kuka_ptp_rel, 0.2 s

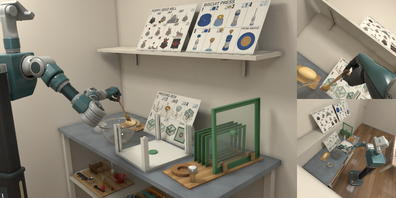R joints -5 50 -16 123 -28 -57 76, 536 -313 278, 65 -23 -72, 68 -26 69, 0, tips 16 39 124, 17 54 125, 7 45 63, -10 43 56, -22 41 51. Torso joints 908. Base. Camera -1130 -1194 710, 90 37 -23, 36 -93 -5

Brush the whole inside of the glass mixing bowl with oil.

PTP_REL {A1 2.37, A2 -0.53, A3 -0.91, A4 0.03, A5 6.88, A6 -5.54, A7 -3.64}
GRIP(0.4)
